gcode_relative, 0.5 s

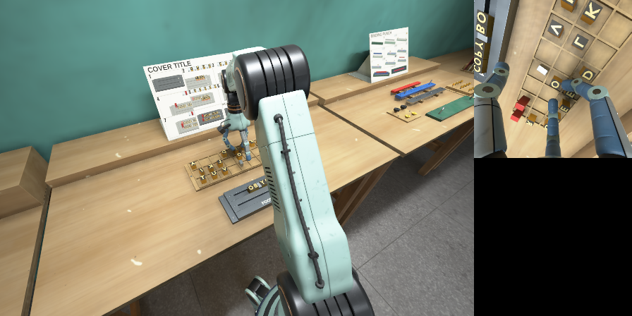R 390 -321 71, -16 9 -98, 88 -44 -18, 71, tips 0 -82 147, 21 12 146, -21 12 147. Base. Camera 28 146 577, 45 -57 -69, -78 -62 0

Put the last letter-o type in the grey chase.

G91 G1 X-1.4 Y-0.3 Z-12.3 A0.3 B0.3 C2.4 S71.3
